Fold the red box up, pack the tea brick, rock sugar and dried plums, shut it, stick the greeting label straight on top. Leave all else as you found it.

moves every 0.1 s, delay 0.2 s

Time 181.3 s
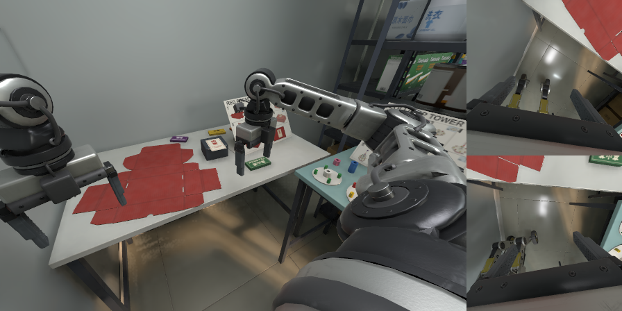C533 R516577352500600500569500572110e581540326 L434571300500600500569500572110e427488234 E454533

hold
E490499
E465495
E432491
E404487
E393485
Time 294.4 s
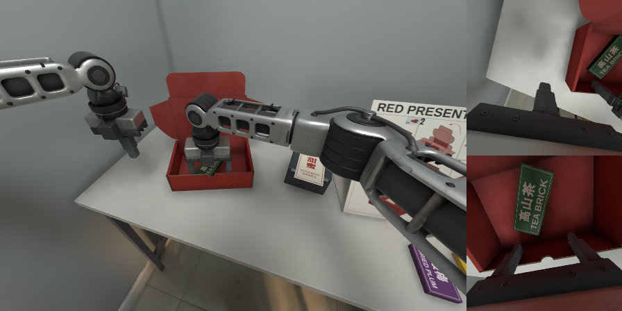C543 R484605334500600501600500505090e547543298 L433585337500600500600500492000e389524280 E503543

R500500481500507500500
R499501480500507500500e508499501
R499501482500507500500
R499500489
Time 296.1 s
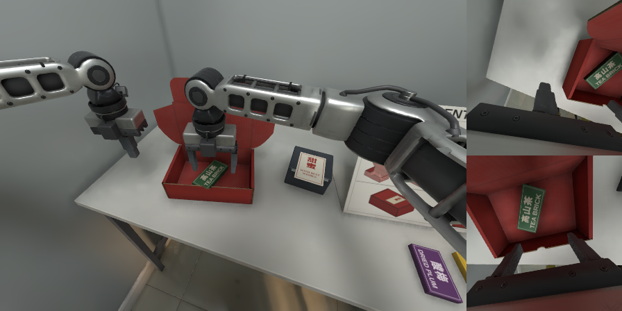C543 R488589328500600500600500492090e555536300 L433585337500600500600500492000e389524280 E503543

R566498504500503500500
R564498503500503500500
R564498504501503499500
R564498502
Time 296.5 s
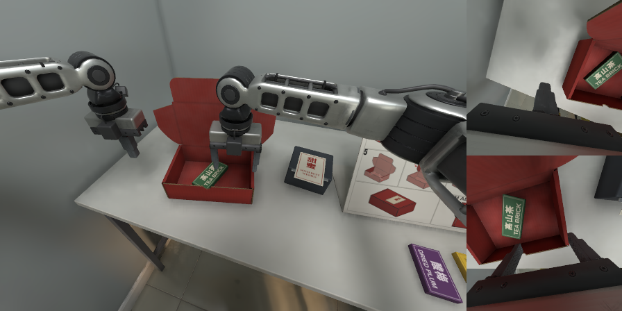C543 R505589329500600501599500489090e571536298 L433585337500600500600500492000e389524280 E503543

R560499490500502500500e551497475
R555501476500503500500e550498470
R552502467500503499500e548499465
R551503463500503499500e547498459
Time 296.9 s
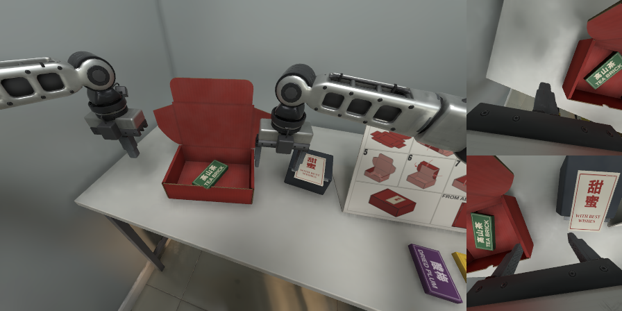C543 R532588328500600502599500486090e594536290 L433585337500600500600500492000e389524280 E503543

R550503462500503500500
R550503461500503500500
R551502461
R551503461500502499500
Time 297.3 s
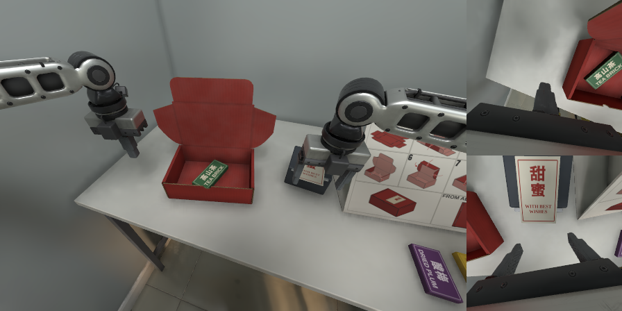C543 R557589311500600503598501481090e618535266 L433584337500600500600500492000e389523280 E503543

R550503461500503499500
R551504462500503500500
R553505466500503500500
R555508470500503499500
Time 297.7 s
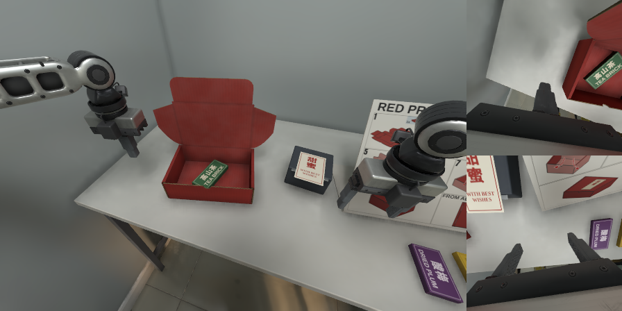C543 R578590295501600504597500477090e630532237 L433584337500600500600500492000e389523280 E503543

R556509472500502499500
R557509472500502500500
R557509472500503500500e490491452
R557509473500503499500e489494460
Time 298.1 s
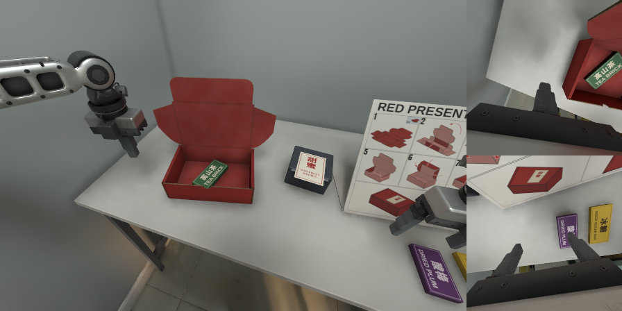C543 R599593283501600504597500474090e630529217 L433584337500600500600500492000e389523280 E503543

R557509473501503499500e488495466
R553508474e489496473
R533505483e494497487
R512501494500501499500
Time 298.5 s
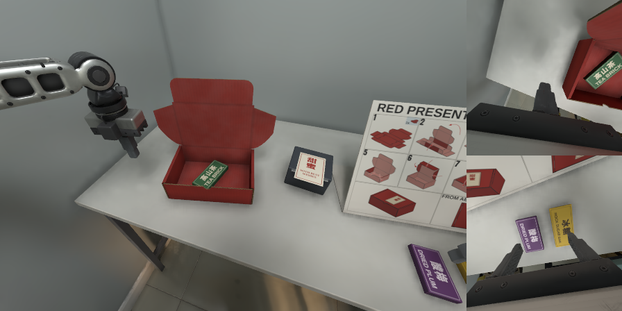C543 R623597271501600505595500470090e625526198 L433585337500600500600500492000e389524280 E503543

hold
hold
R501516504500500500497
R502531506500500500493
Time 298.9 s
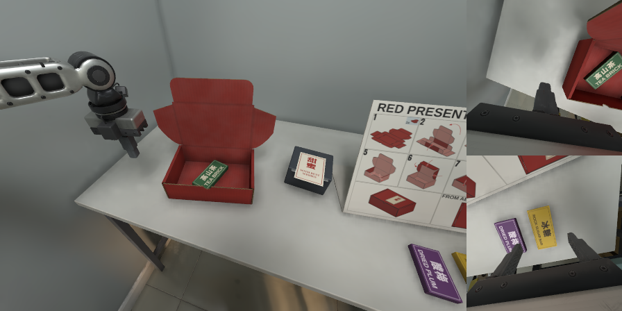C543 R632598267502600505595500469090e624525194 L433585337500600500600500492000e389524280 E503543

R502535506
R502528504500500500497
R501520502
R500513501500500500492
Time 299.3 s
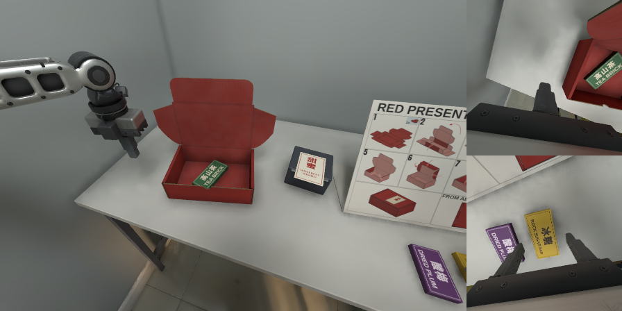C543 R632610269502600505595500469080e626526201 L433585337500600500600500492000e389524280 E503543

R500507500
R500502500500500500468
hold
hold
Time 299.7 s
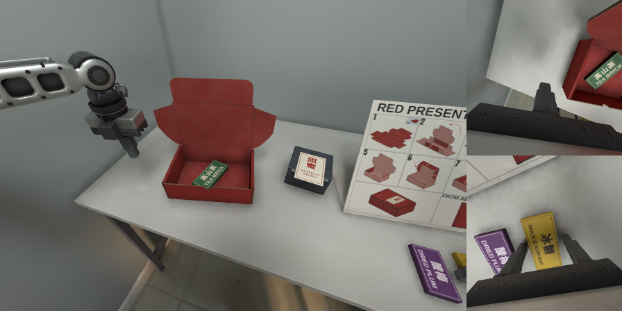C543 R632615269501600505595500469059e627526203 L433585337500600500600500492000e389524280 E503543

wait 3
R500497500
R500486500
R500474500e496501488
R500468500
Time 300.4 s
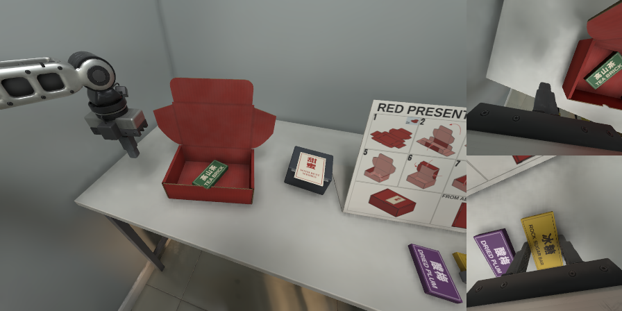C543 R632614269501600505595500469055e626526202 L433585337500600500600500492000e389524280 E503543

R500469500
R500481500
hold
hold
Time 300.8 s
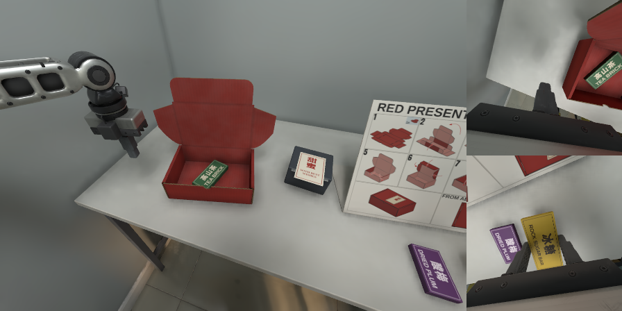C543 R632601269502600505595500469055e625526197 L433585337500600500600500492000e389524280 E503543

hold
R477494510500499500500
R455488520500498500500
R444486524500497500500
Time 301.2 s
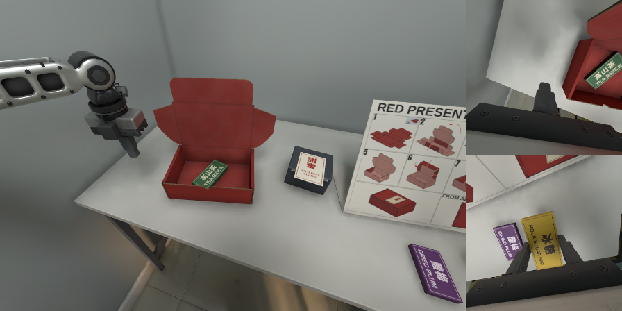C543 R632601269501600505595500469055e625526198 L433585337500600500600500492000e389524280 E503543

R445487523500497500500
R445487523
R445486524500498500500
R445486524500497501500
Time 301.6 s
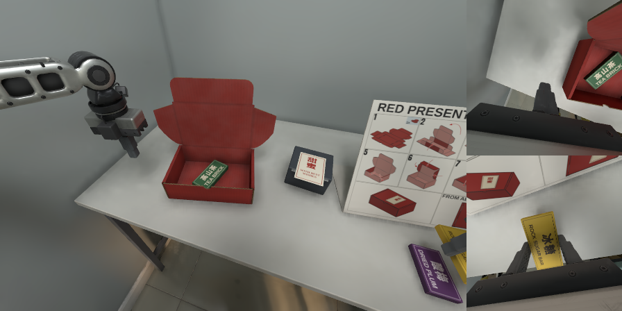C543 R612596278502600505596500472055e628527207 L433585337500600500600500492000e389524280 E503543

R446487524500497501500
R448490528500497500500
R450493532e490506567 Le500501500
R451496536500498501500
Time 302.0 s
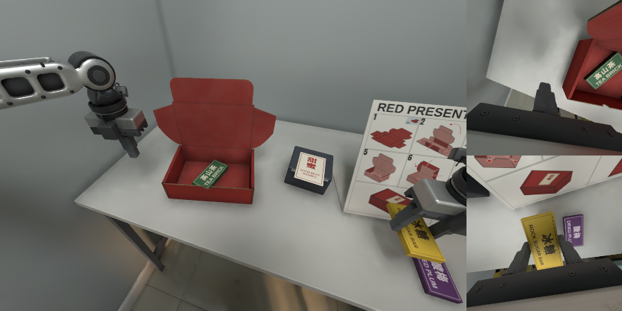C543 R588590289501600505597500476055e630531228 L433585337500600500600500492000e389524280 E503543

R452497537501497501500
R452498537500497500500
R452497537500497500500
R452497538e464500550
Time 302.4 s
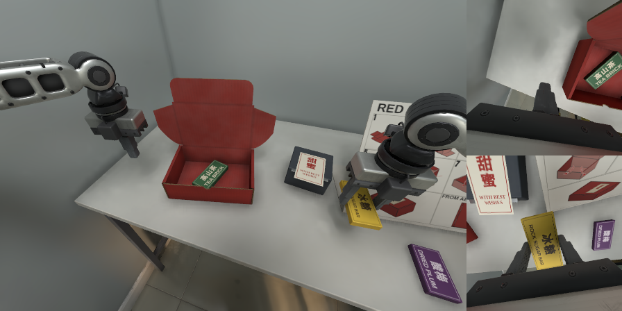C543 R567588303501600505598500479055e624534256 L433585337500600500600500492000e389524280 E503543

R452497538501498501500e460499545
R452498537501497501500e456500541
R451498536501497500500e453499537
R449500530501497500500e453499531
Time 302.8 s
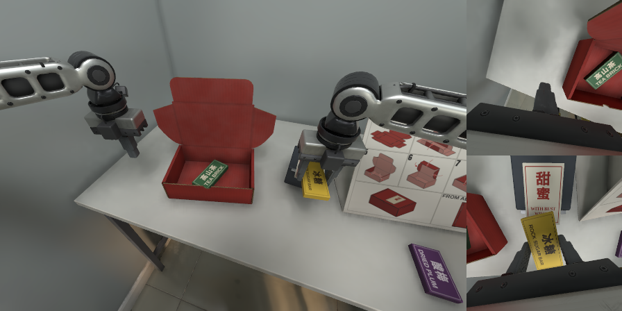C543 R544587321501600505599500483055e603535283 L433585337500600500600500492000e389524280 E503543

R446501524501497501500e450501527
R443503518501497501500e447502523
R441504514e445500519
R441504513501498500500
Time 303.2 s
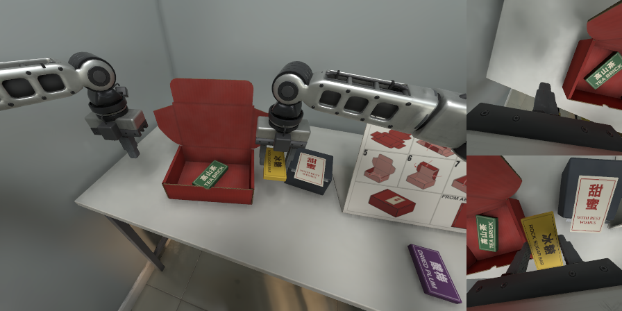C543 R522587333501600505599500487055e581535296 L433585337500600500600500492000e389524280 E503543

R442504513501497500500
R441504513500497501500
R445508511500497501500
R465522507
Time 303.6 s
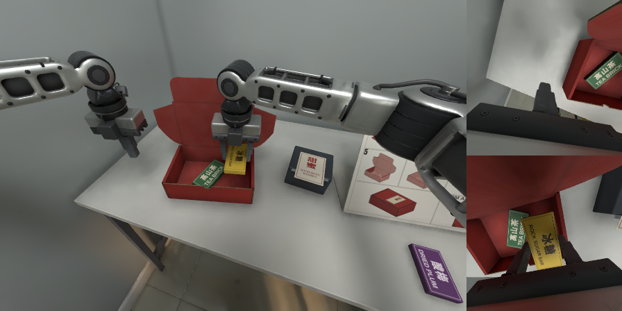C543 R497588339501600505600499490055e555535300 L433584337500600500600500492000e389524280 E503543

R488536504
R501540502
R502536501e499516497
R501527500e498510498
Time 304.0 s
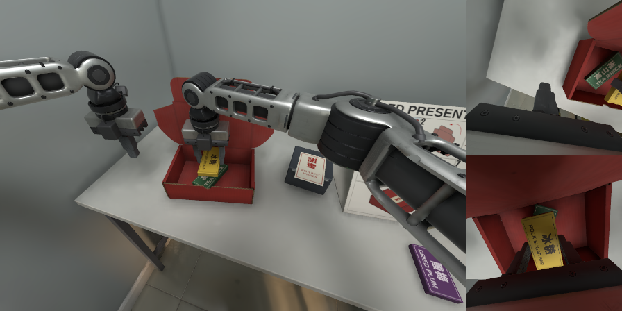C543 R484599341500600505600500492055e544542298 L433584337500600500600500492000e389524280 E503543

R500517500501500500515
R500508500
hold
hold
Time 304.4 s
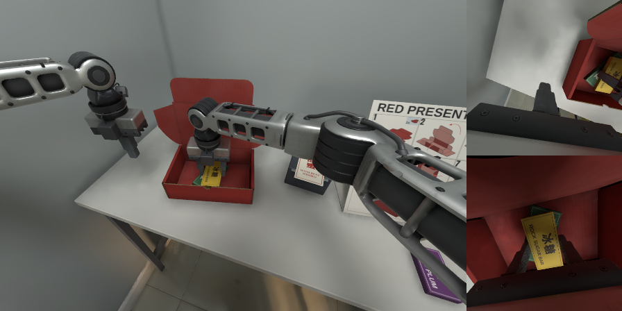C543 R485609341500600505600500492069e543545298 L433585337500600500600500492000e389524280 E503543

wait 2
R500477499
R502455497500500500503
R512453494
R526465492499501500509
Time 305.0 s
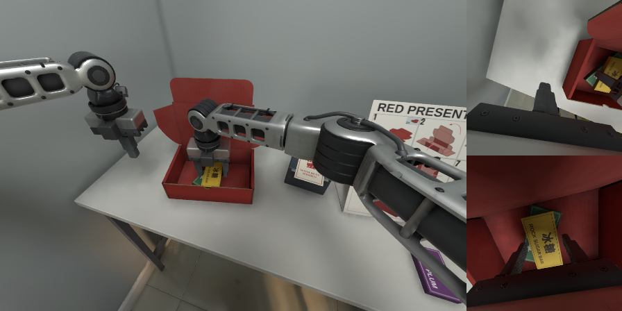C543 R484603341500600506600500492070e545541298 L433585337500600500600500492000e389524280 E503543

R544479491499502500500e548488503
R557490489499503500512
R564496487499504500500
R565496487499503500507
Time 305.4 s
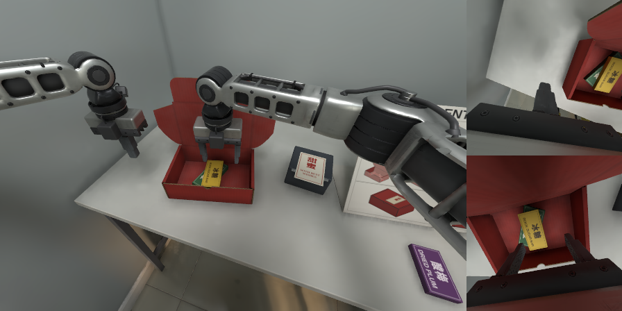C543 R498590337500600506600500490085e565535299 L433584337500600500600500492000e389524280 E503543

R565496487499503499500
R564497485499503499500e556496476
R560500475499503500500e554496471
R555502465500503500500
